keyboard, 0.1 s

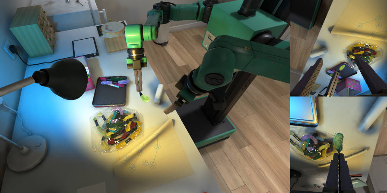R -34 517 456, 6 89 -45, 100 -3 7, 2. L 95 444 326, -27 92 28, -58 7 -81, 80. Camera 659, -1 78 62, 100 2 0

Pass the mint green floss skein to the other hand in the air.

R> d10 r1 s6 q4 x2 L> a2 f2 w5 i1 e4 j1
